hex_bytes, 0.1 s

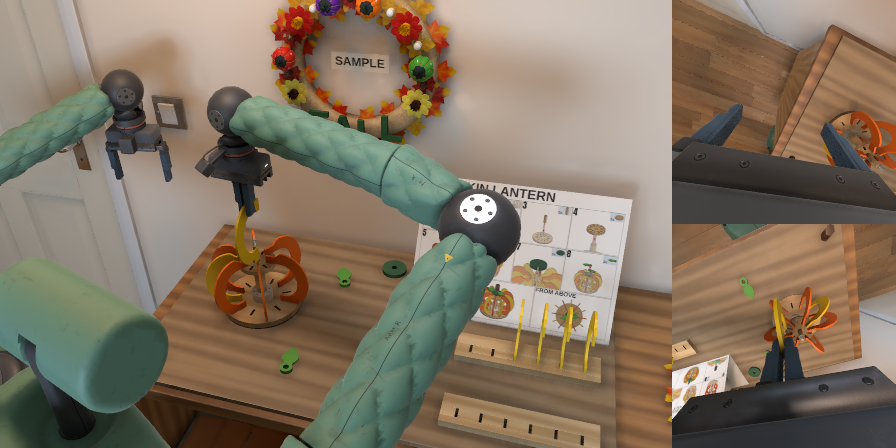R -209 710 1092, 1 100 -1, -91 1 41, 4. L -481 758 1327, 0 100 0, 99 0 -17, 110. Camera 1022, -3 57 82, 100 5 0

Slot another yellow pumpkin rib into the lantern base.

80C86F8018028017AFFF28007FF800800800800000
